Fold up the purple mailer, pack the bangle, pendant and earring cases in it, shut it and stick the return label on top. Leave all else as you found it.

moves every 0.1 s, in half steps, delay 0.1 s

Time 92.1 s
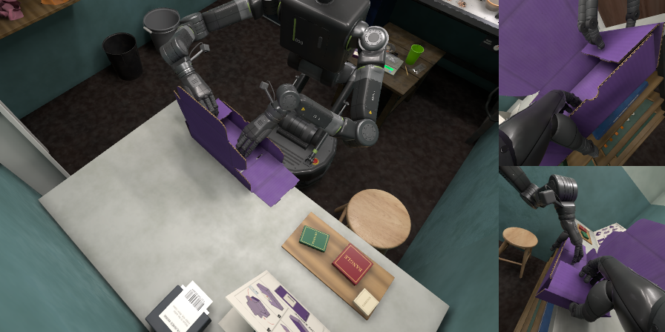C560 R470718429517597480557474422050t515514624i521582625m504576624r488578621l472580609e449706526 L506735407493600494584509554088t515501626i521401626m503395624r487404622l473404606e600723411

Rt504538487i499482497m500489497 Lt500503499
R502508496t503529492i500492499m500490498 L502528501i500501500
Rt502523494m500489499r500495500l500495500 Lt500502500
Rt501514497i500498500m500491500 Lt500502500
R505510494t501512498i500499500m500492500
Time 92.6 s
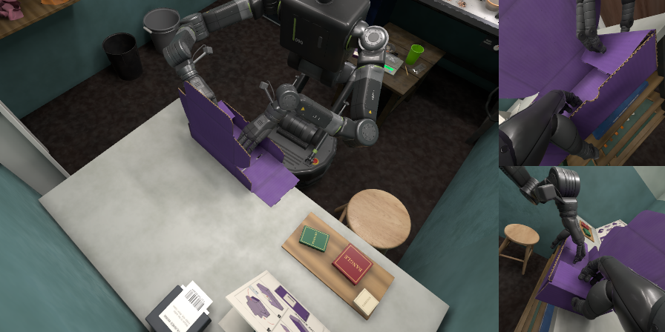C560 R470719429516597482558476422038t515522624i521573625m504578625r488575622l472577609e449706526 L506735407493600494584509554093t515506625i521400625m503395624r487404622l473403606e600723411

R504514496507498504500t501508499i500501500m500494500r500499500l501500500
R504520496509496504500t500502500i500502500m500498500r500502500l500503500
R504524497510494507500t500499500
R503528499510492507500t500499500m500499501r500502500l500502500
R502532501510492507500i500501501
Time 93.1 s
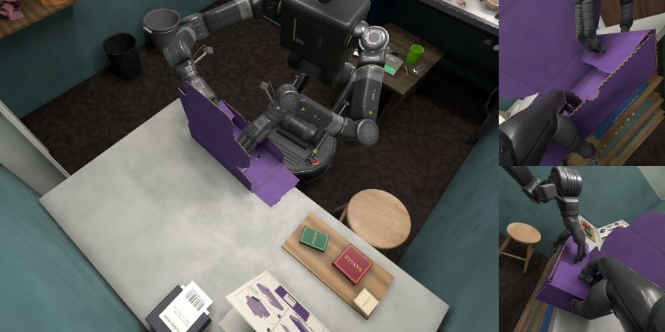C560 R470719428513598483560479423042t515519624i521575625m504576623r488575622l472577609e449705524 L506736407493600494584509554094t515506625i521399625m504395623r487404622l473403606e600723411

R501538503511492505500t499500500m501499503 L503528499
R500540504513492506500i501500501
R499502497501502498500i501500501
R500502496 L501528498t500495501i500504501m500504502
Rm501498502 Lt500493501i500505501m500505502
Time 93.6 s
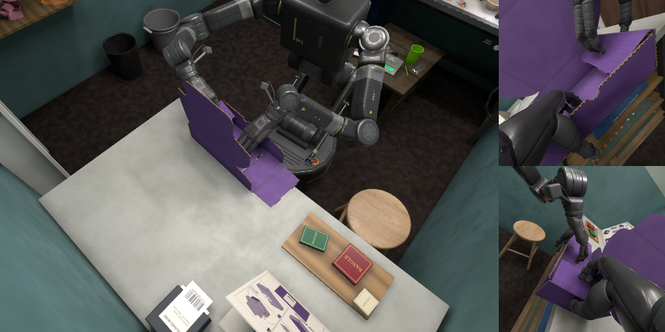C560 R470719428512598483562479425042t515518624i521576626m504575625r488576622l472578609e449705524 L506736407493600494584509554094t515506625i521399625m504394623r487404622l473403606e601724411

R499506497504500502500 Lt500493501i500506501
Rt500501500i500500499 Lm500505502r500501500l500501500
Rm500500501 Lt500497500i500506501r500502500
Rt501500500i500501500m500502501r500502500l500501500 Lt499500500i500505501
R498512499t501499500 Lt499502500i500504501
